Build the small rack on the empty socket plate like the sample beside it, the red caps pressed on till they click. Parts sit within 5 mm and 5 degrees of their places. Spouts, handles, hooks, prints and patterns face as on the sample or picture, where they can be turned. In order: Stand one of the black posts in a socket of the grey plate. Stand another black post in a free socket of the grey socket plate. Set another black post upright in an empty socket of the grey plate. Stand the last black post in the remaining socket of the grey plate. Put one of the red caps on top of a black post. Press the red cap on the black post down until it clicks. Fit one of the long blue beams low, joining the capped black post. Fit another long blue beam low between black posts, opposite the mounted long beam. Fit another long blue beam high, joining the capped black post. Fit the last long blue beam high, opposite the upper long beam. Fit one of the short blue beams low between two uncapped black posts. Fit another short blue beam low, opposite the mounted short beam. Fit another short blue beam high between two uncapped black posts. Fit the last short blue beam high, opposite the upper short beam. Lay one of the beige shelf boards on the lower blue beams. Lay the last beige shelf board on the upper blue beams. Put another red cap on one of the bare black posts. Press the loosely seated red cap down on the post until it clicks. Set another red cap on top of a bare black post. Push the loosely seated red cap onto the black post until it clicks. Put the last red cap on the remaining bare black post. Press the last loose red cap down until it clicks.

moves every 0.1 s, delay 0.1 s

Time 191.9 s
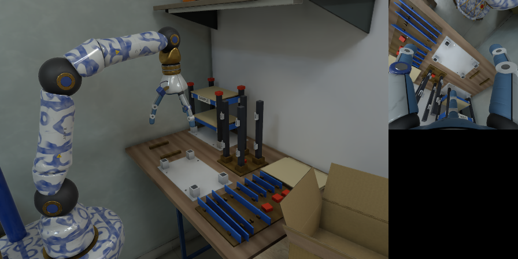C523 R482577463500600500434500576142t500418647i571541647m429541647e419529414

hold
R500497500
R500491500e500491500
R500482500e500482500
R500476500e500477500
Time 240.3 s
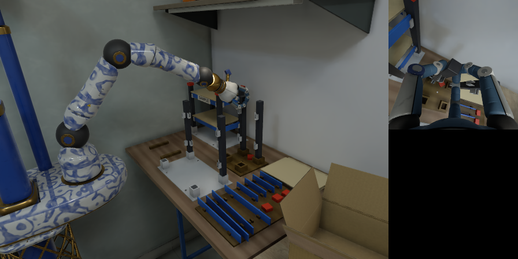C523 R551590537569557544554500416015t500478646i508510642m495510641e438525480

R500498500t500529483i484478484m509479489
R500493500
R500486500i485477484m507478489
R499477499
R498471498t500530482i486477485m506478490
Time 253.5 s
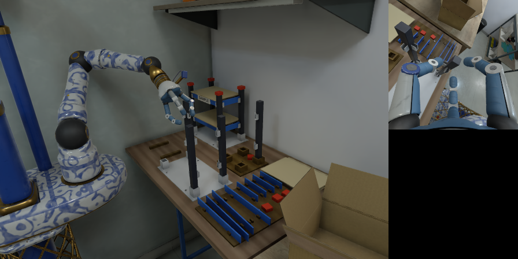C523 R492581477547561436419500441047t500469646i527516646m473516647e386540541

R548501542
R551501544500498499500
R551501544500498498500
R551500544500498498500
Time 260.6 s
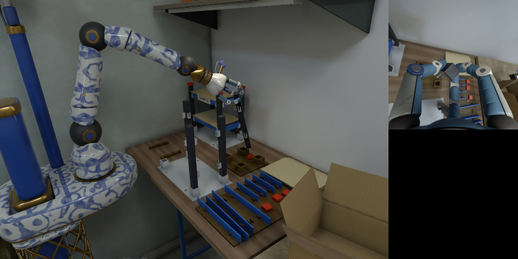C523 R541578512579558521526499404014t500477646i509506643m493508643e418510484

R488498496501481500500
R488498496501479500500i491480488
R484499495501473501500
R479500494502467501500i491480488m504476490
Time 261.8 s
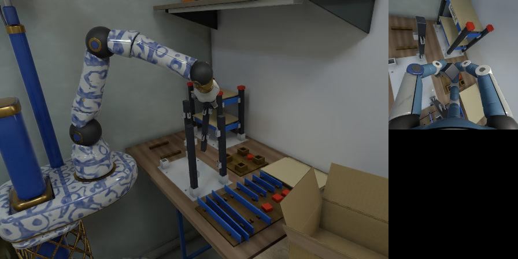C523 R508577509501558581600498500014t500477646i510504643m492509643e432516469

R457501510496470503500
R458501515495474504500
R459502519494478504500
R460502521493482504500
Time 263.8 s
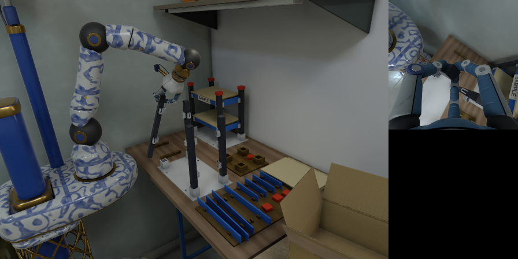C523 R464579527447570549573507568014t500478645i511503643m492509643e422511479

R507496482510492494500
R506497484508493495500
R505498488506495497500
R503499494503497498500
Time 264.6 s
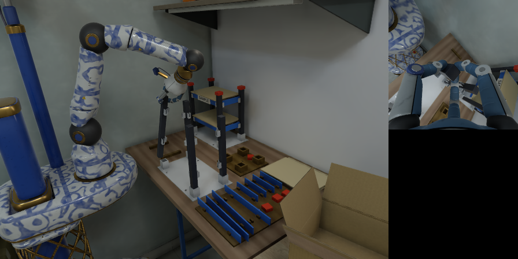C523 R467577520448568552563490577014t500478645i511503643m492509643e423511477

hold
hold
R502502500
R504504501
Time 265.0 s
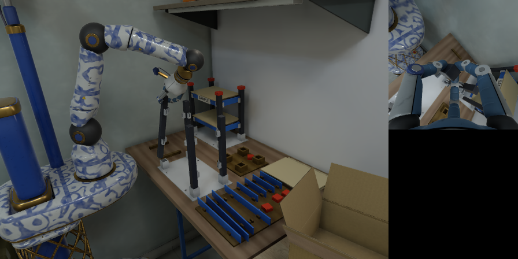C523 R467577520448568552563490577014t500478645i511503643m492509643e423512477

R505506502500501500500
R504507502
R501508501
R500506500
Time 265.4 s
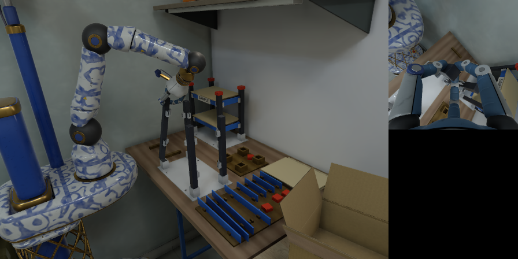C523 R468580520448567553564490576014t500478645i511503643m492509643e425512477

R500503500
hold
hold
hold
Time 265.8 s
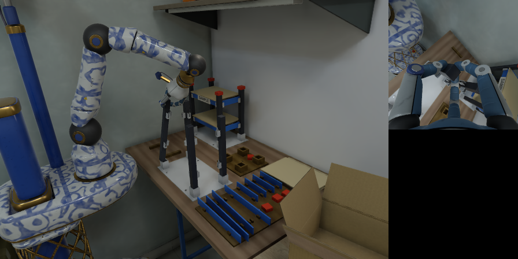C523 R469582520448568553564490576014t500478645i511503643m492509643e426512477

R502499499
R505499498
R509501498
R512502498500500499500
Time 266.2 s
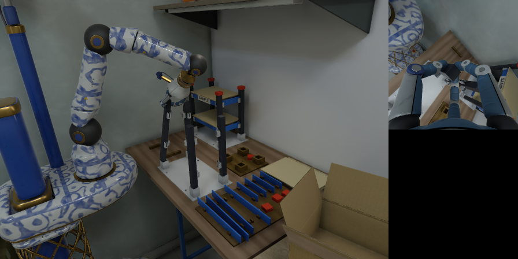C523 R470582520448568553564490576014t500478645i511503643m492509643e427513477

R514503497
R514502497
R511502497t501532479m507473487
R506501499499500499500
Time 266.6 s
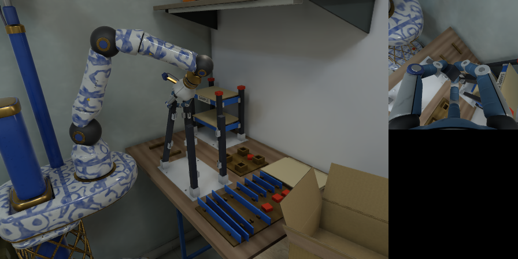C523 R476583518449568553564489576014t500479645i510503643m491509643e432515476

R494499501499500496500
R483498502499500494500
R475498503499500492500
R473500504499500491500t501531480i492487491m508473486
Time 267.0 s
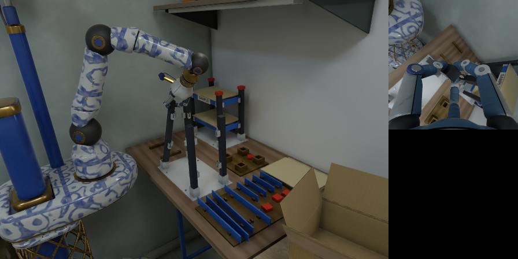C523 R469582519456573552563484576014t500479644i511502643m491510643e424512477

R481502503
hold
hold
hold
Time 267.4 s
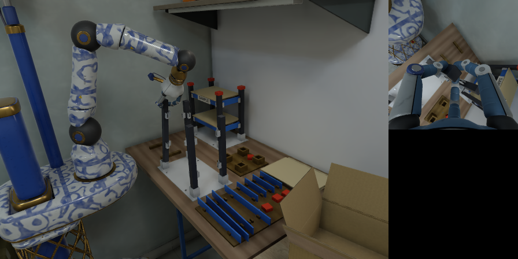C523 R466582520458575551562483576014t500480644i511502643m492510643e417510478

R499498500t501531480i490488491
R500495500
R501494500501500503500
R501495499502500505500
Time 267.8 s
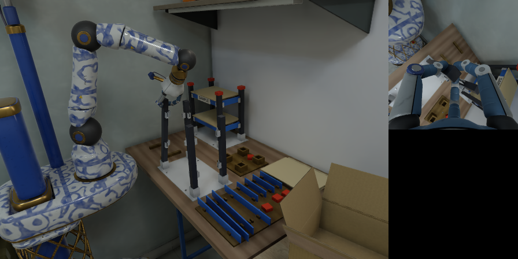C523 R466581520457574551563484576014t500480644i511502643m491510643e417510478

R501498499503500507500
R501500499503500507500t501531480i491488492m509471486
R500500499502500505500
hold
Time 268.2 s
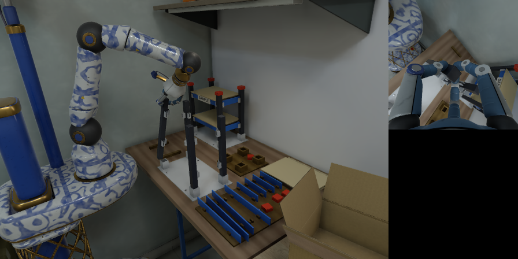C523 R466580519451568554564486576014t500480644i511502643m491510643e421511477

hold
hold
hold
R503501500
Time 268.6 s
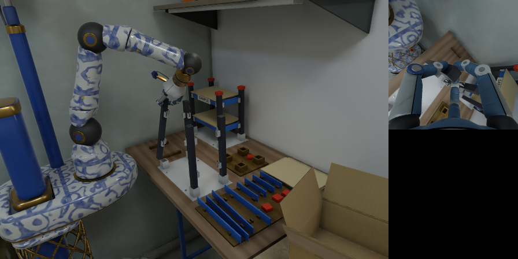C523 R466580519451568554564486576014t500480644i511502643m491510643e422511477

R505502500500501500500
R506504500
R505506500499501500500
R503506501t501531480i490489491m509471485
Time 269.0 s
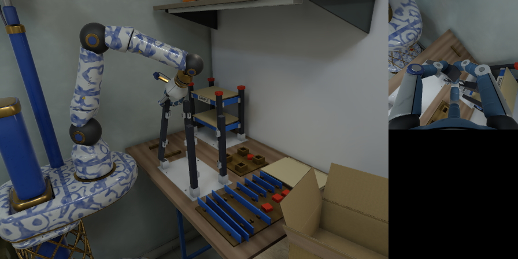C523 R468582519451568554565487575014t500480644i511502643m491510643e424512477

R502505500
R500503500
hold
hold
R501500500
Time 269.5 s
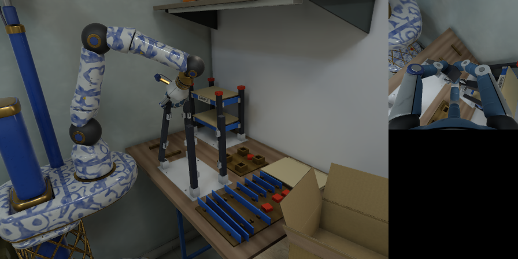C523 R469583520451568554565487575014t500480644i511503643m491510643e424512477

R504499499
R509500498
R513501497
R514502497
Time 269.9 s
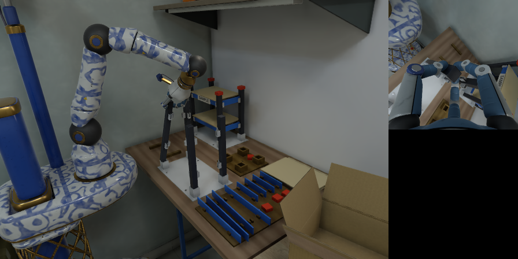C523 R472583519451568554565487575014t500480644i510503643m491510643e427513476

R514502497500501499500
R511502498t501531480i491490492m510470484
R505501499500500498500
R494499501500500496500
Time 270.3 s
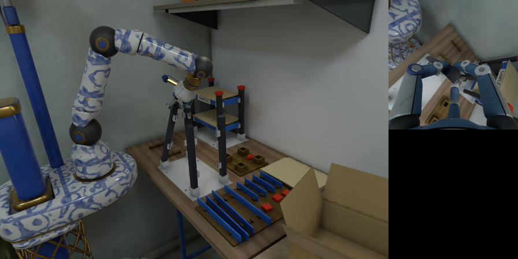C523 R477584518453569554565486575013t500480644i510503642m490510643e431514476

R483497502499500493500
R473497504499500491500
R472498505498500491500
R481499503499500494500
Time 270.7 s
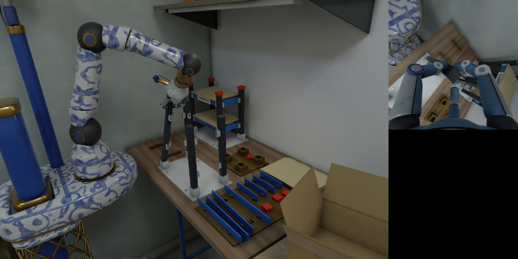C523 R468584520461575553563480575013t500480644i510503643m490510643e417510478

hold
hold
hold
R495501501499500499500t501531480i492490493
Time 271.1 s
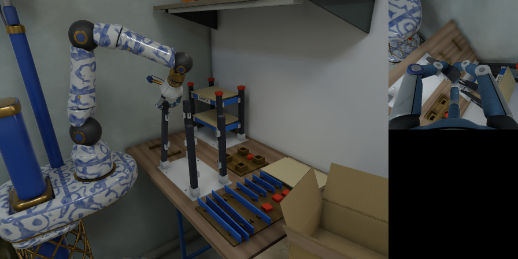C523 R466584520462576553563479575013t500480644i510503643m490510643e414509478

R490502502499500498500
R484503503499500496500
R480506503499500495500
R484510502
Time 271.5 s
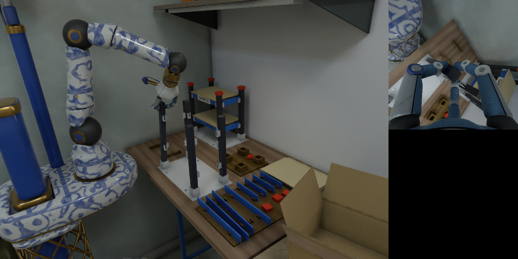C523 R460586521466578552561477575014t500480644i510503643m491510643e406508479

R490512501500501498500
R496512501
R497509501
R498506500
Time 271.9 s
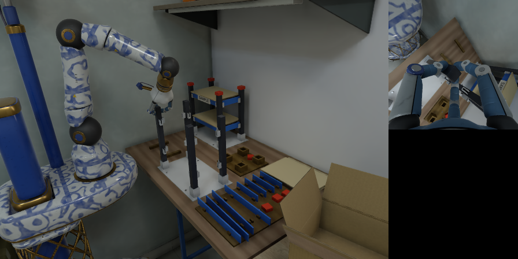C523 R457591522468579552562475575014t500480644i510503643m491510643e404508480

hold
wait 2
Rt500524486i493493495m510477488
R500500500t500509496i498497498m504494497
Rt500499500i501500500m499500500
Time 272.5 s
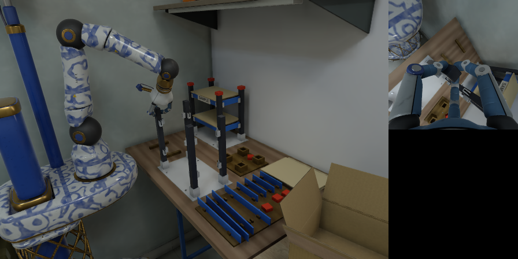C523 R457591522468579552562475575015t500480644i511503643m491511643e404508480

Rt500499500i501500500m498500500
Rt500498500i501500500m497499501
Rt500498500i502501500m497500501
Rt500494500i507504500m491502501
Rt500489502i512509502m484505502
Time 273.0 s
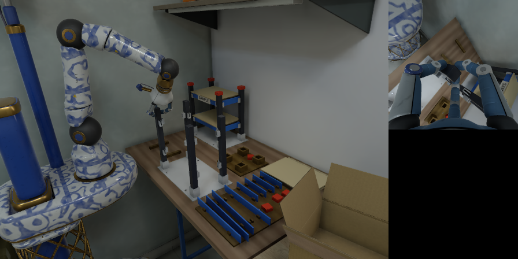C523 R457591522468579552562476575023t500475644i514505644m487513644e405508480

Rt500491502i512509502m486504502
Rt500496502i508507502m491502502
Rt500501501i505504501
R501499501
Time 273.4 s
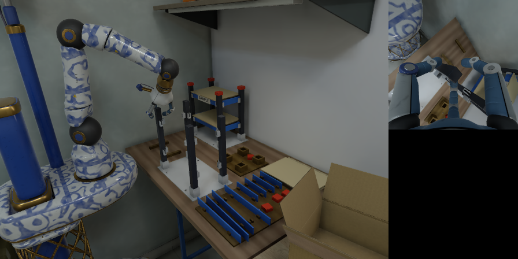C523 R457591522468579552562476575046t500467646i525514646m474516646e405508480

Rm499500500
R501499500
R501498500
R501494499
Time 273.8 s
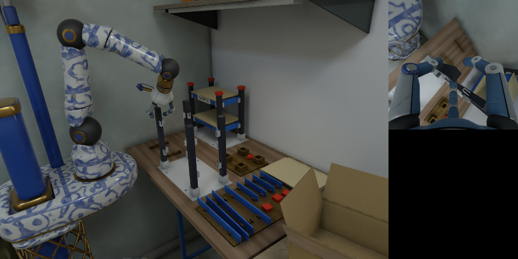C523 R457591522468579552562476575047t500468647i527515646m473516646e405508480

R502487498
R503478496
R503472494
R503475495
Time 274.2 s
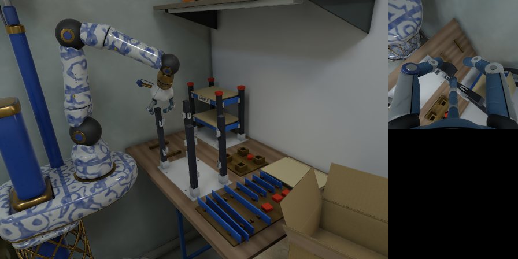C523 R458582520468579552562476575047t500468647i527515646m473516646e402507480

R502483496
R501491498500499501500
hold
hold
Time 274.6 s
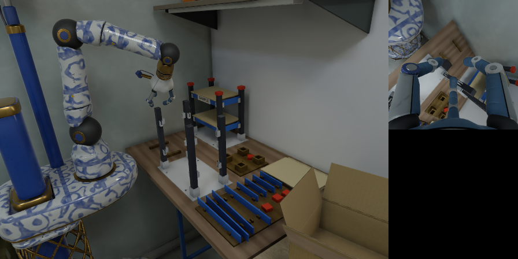C523 R459577519467579552561476575047t500468647i527515646m473516646e402507480

hold
B500497500
B500487500
R501500499 B500474500
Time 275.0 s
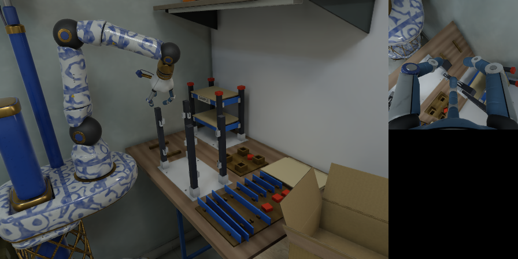C523 R460578517467579552561476575047t500468647i527515646m473516646e403507478

B500464499
B500461499
B500465499
B500475500
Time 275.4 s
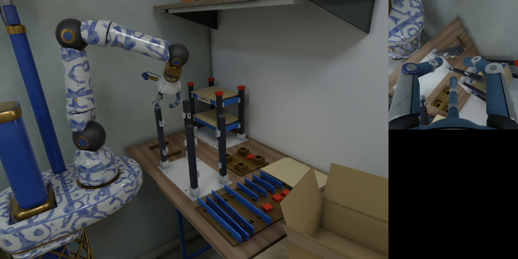C523 R468578504467579552561476575047t500468647i527515646m473516646e411507465

B500488500
hold
hold
hold
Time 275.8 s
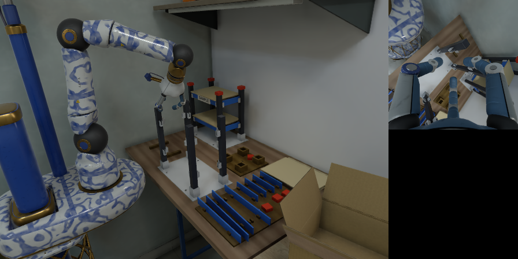C523 R470578502467579552561476575047t500468647i527515646m473516646e413507462

hold
hold
hold
R505504501499499499500t500501500i499500500m501499500
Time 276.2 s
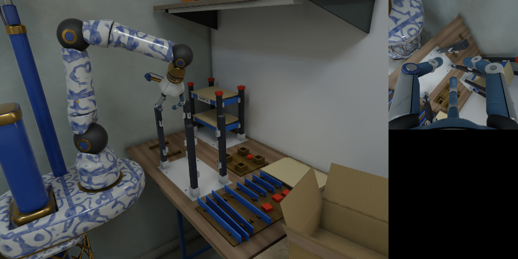C523 R470578502467579552561476575047t500468647i527515646m473516646e413507462

R512509503498498498500t500506498i493497498m507496498
R523517507496497497500t500502500i499500501m501499500
R533525510495495495500t500505499i495497499m505497499
R543533513493494494500t500498501i502501501m498501501
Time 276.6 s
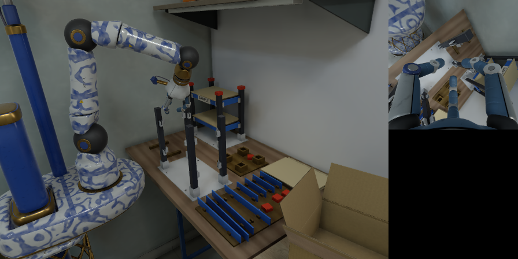C523 R479584504468583546556478579039t500472646i524514646m476514646e423509462

R549538515492493493500
R552541516491493492500
R551541517491493491500
R551541517492493491500
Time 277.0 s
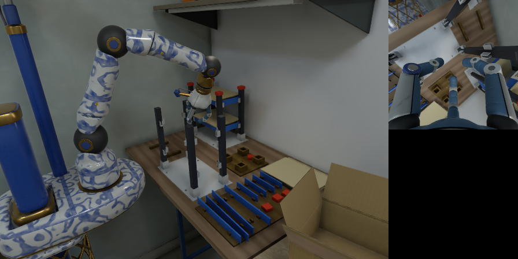C523 R503603510473591530544484588043t500470647i525515646m475515646e446517465

R552541516492492490500
R552541515492492490500
R551541516492493490500
R551541516492493490500
